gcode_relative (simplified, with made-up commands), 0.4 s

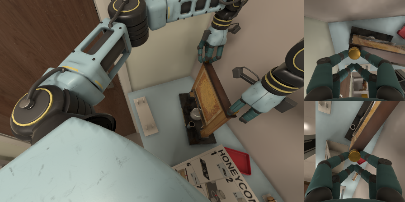R 418 -48 1180, 0 1 -100, 97 -24 0, 20, tips 17 -17 130, 19 18 131, -19 5 130, -19 -5 130. L 594 155 1180, 0 0 -100, -57 -82 0, 20, tips 19 18 129, 19 -18 130, -19 -5 130, -19 5 130. Base. Camera 109 46 1518, 42 36 -84, 65 -76 0

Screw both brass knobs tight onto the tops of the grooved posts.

T1 G91 G1 X-4.3 Y2.1 Z0.2 A-0.2 B0.1 C-16.2 S4.5
T2 G91 G1 X4.0 Y3.9 Z0.0 A-0.2 B-0.3 C-15.7 S5.2
